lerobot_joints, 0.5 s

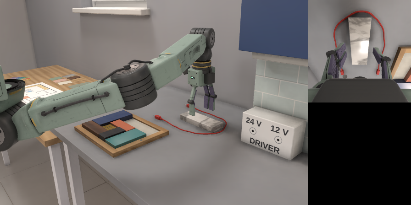R joints 50 106 -86 68 -77 100 -68, 821 -155 59, 0 0 -100, -100 3 0, 75. Torso joints 569. Base. Camera 81 -798 442, 59 73 -34, 76 -64 -4
{"j1.pos": 49.7, "j2.pos": 105.7, "j3.pos": -85.9, "j4.pos": 67.9, "j5.pos": -77.0, "j6.pos": 99.6, "j7.pos": -68.2, "grip.pos": 62, "t1.pos": 569.0, "forward.pos": 0.0, "left.pos": 0.0, "turn_left.pos": 0.0}

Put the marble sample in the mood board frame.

{"j1.pos": 50.5, "j2.pos": 103.8, "j3.pos": -86.8, "j4.pos": 69.7, "j5.pos": -77.8, "j6.pos": 97.5, "j7.pos": -67.1, "grip.pos": 62, "t1.pos": 569.0, "forward.pos": -0.1, "left.pos": -0.2, "turn_left.pos": 0.0}
